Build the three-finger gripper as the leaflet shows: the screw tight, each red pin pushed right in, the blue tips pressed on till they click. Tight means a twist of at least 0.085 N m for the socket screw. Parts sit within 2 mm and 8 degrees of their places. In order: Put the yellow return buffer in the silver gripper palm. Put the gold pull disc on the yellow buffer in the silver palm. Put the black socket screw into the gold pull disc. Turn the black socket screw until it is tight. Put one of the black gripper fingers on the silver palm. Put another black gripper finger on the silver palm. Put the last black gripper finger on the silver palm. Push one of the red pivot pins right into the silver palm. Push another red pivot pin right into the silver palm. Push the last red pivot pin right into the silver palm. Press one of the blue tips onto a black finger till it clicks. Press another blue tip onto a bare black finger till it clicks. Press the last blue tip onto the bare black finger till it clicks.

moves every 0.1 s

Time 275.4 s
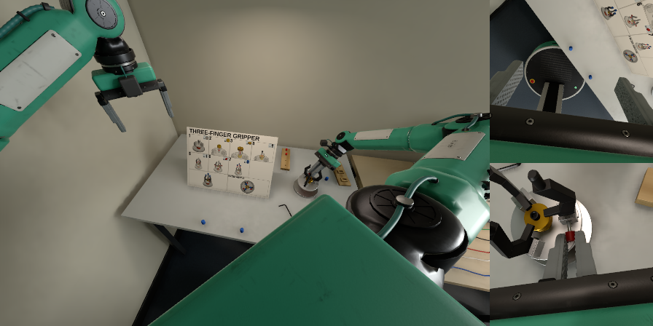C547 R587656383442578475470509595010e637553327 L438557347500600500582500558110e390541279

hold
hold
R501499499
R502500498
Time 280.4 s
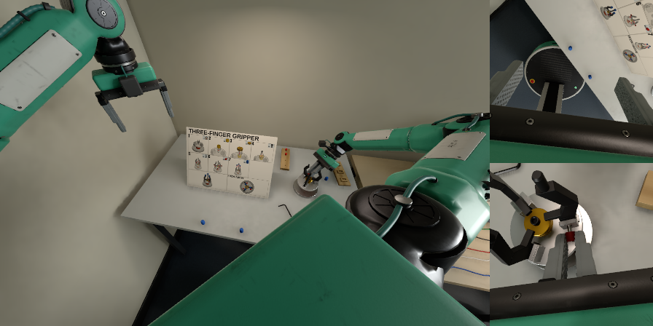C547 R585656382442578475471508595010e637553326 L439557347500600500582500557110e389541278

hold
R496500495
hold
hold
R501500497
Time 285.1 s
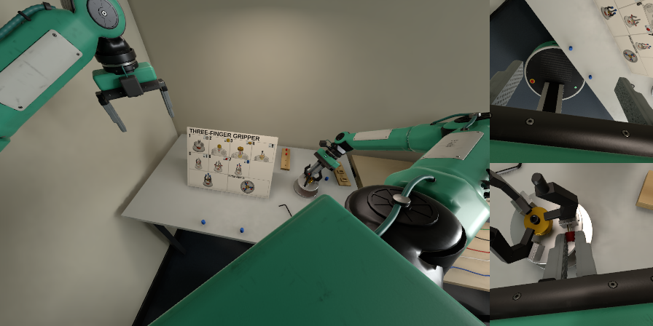C547 R586656382442577475470509595010e637553327 L439557347500600500582500557110e390541279

hold
hold
hold
R502500498502499495500
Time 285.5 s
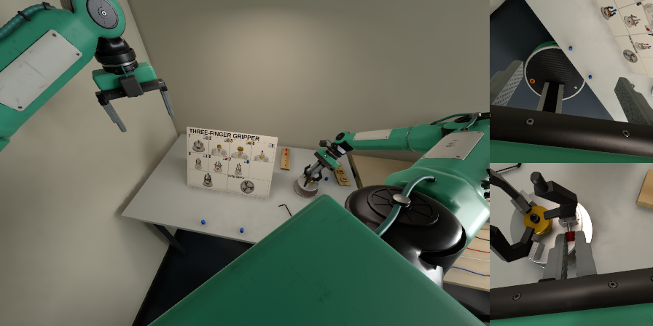C547 R586656382442578475471509595010e637553327 L439557347500600500582500557110e390541279

R502499498503498491500
R501498498504497489500
R501497499503497490500
R500498498502498494500
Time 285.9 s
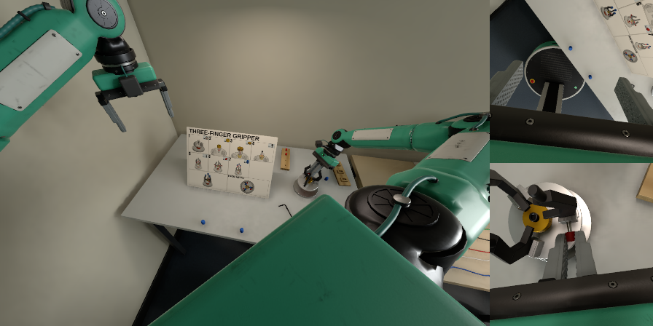C547 R586656383454586477469508595010e638552325 L439557347500600500582500557110e390541279

R498499497
R497499497
R496499496
R495499496
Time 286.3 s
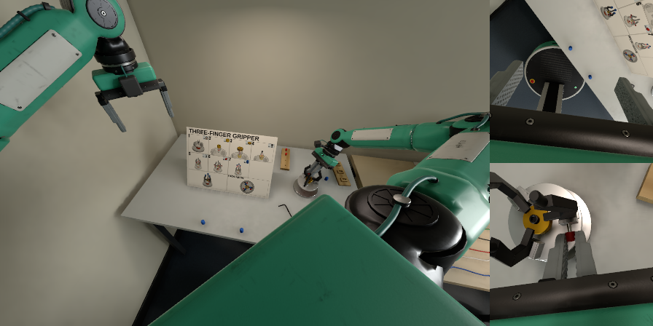C547 R585656382455587478469508595010e638552325 L439557347500600500582500557110e390541279

R494499496
R495500496
R496500496
hold
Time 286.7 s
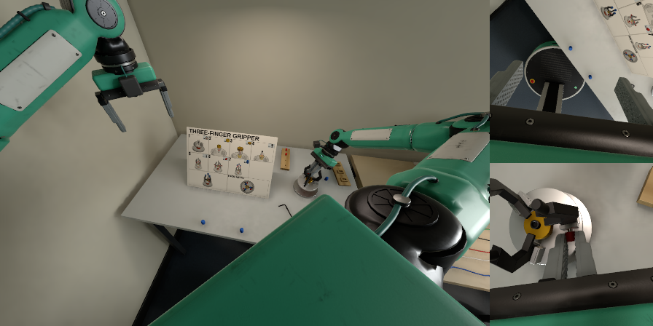C547 R584655382455587478469508595010e638552325 L439557347500600500582500557110e390541279

hold
hold
R501500498
R503499499
hold
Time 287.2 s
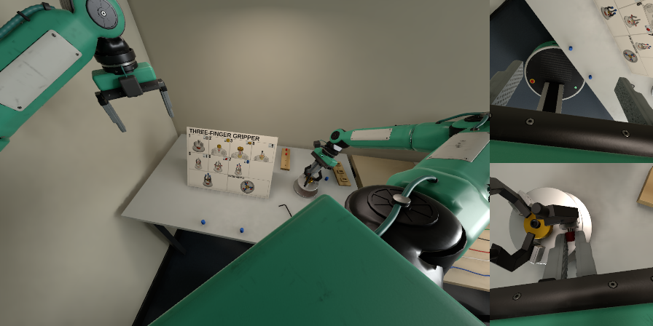C547 R585655382455586477468508595010e638552325 L439557347500600500582500557110e390541279

hold
hold
R500499498500500500514
R500499498500500500507
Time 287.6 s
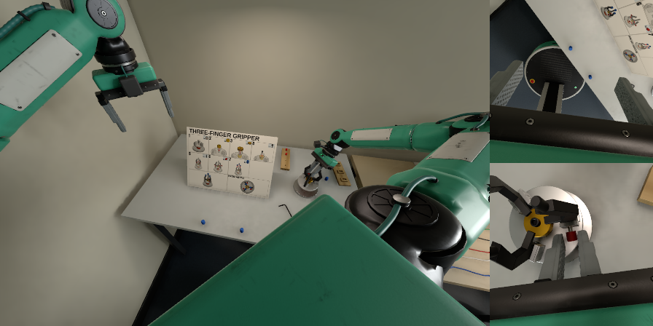C547 R585656382455586477468508595024e638552325 L439557347500600500582500557110e390541279

hold
hold
R501495500
R504490501
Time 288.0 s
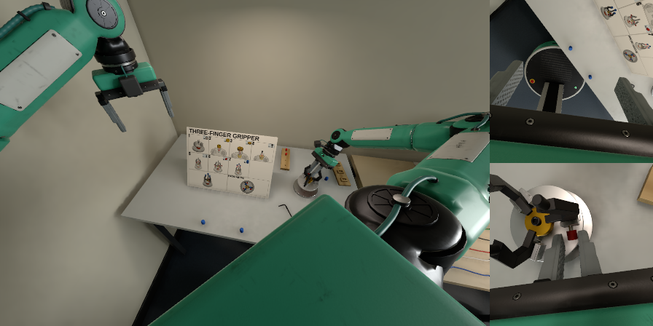C547 R586655382455586477468508594017e638552325 L439557347500600500582500557110e390541279

R510489503502500498500e504501494
R515494504506499496500e506501492
R514502502507499496500
R506509500506500497500
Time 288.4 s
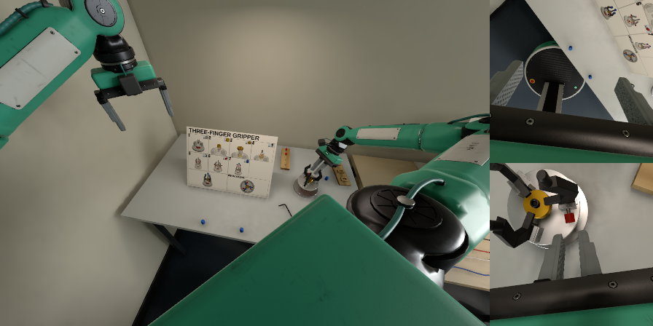C547 R590653384458589482468504595017e640551321 L439556347500600500582500558110e390540279

R500511498503500498500
R497506498
hold
hold
hold
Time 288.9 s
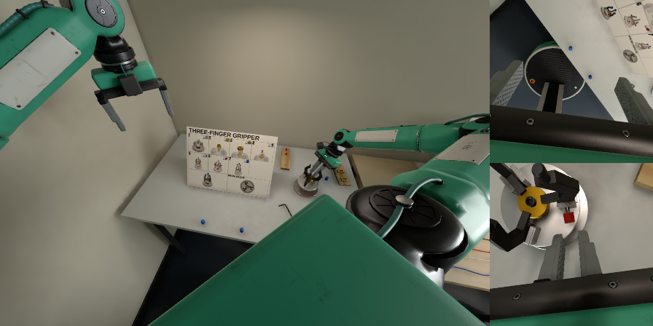C547 R590656384460590485468502595017e640551322 L439556347500600500582500557110e390540279

hold
hold
R498498500
hold
hold
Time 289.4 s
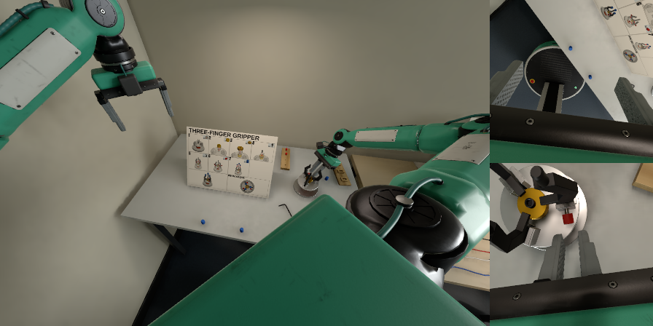C547 R590656384460590485468502595017e640551322 L439556347500600500582500558110e390540279

R500499498
hold
R500499498500500500483
hold
hold
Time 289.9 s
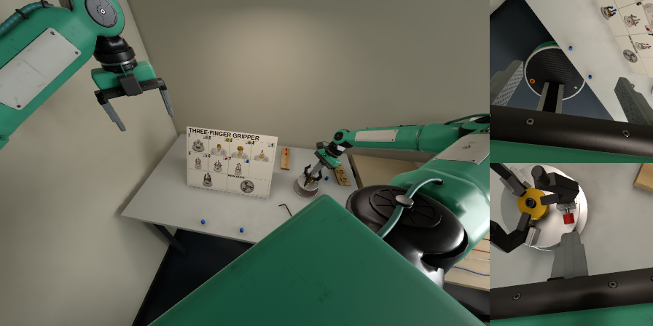C547 R590656384460590485468502595000e640551322 L439556347500600500582500557110e390540279

hold
R499498499
R496498498
R493498497501500500500
R493498496
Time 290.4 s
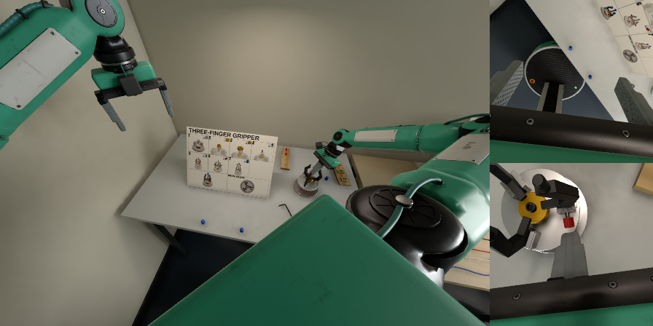C547 R589656384460590485468502595000e640551322 L439556347500600500582500557110e390540279

R494499497
R495499497
R496499497
hold
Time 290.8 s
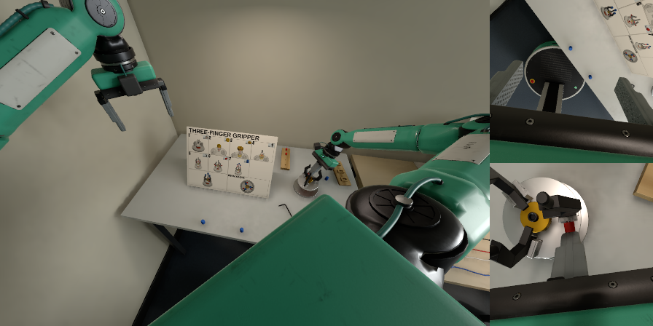C547 R586656383460590485468501595000e640551322 L439556347500600500582500557110e390540279

R499499499
hold
hold
hold
R499498498500500500520
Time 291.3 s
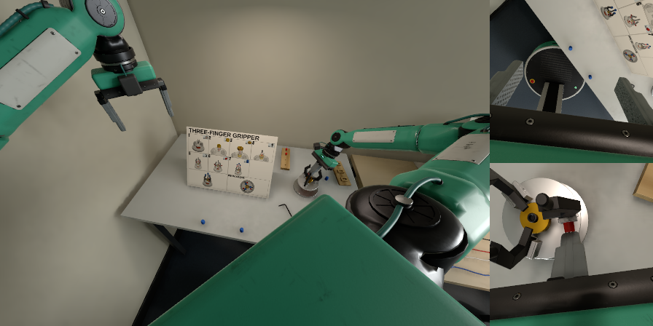C547 R586656383460590485468501595000e640551322 L439556347500600500582500557110e390540279

hold
hold
hold
R502496500
R504490500
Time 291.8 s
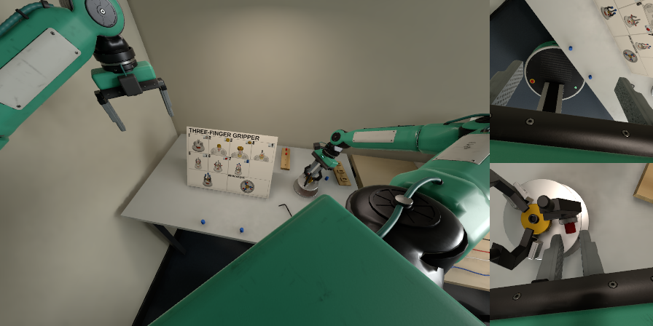C547 R586655383460590485468501595020e640551322 L439556347500600500582500557110e390540279

R502485507504498499500
R496483518512494496500
R488487528521488491500
R483491534529482486500
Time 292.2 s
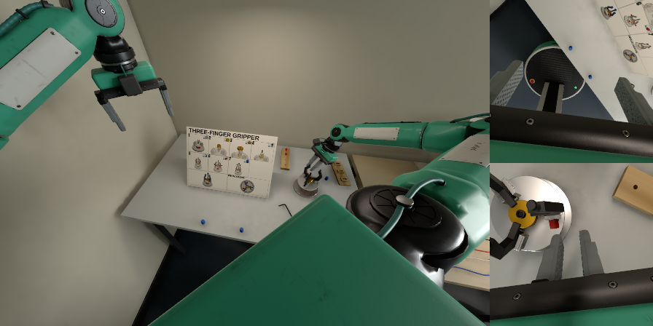C547 R585650390466594496459489591020e640550321 L439556347500600500582500557110e390540279

R480495535533479482500
R479496534534478480500
R480497533532478477500
R480498532530479475500
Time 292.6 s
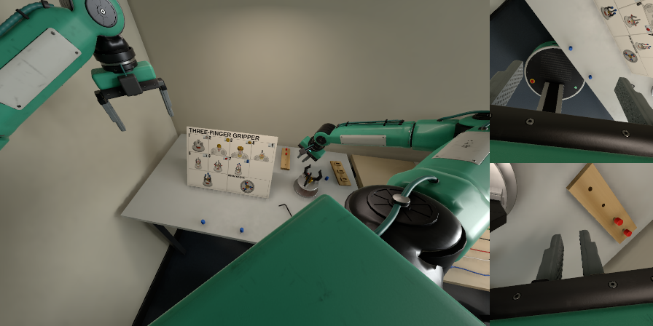C547 R577649404488594533428469562020e638551326 L439556347500600500582500558110e390540279

R481501532529480473500
R481503534528481470500e474516535
R481507534526483470500e467518540
R483512532522487472500
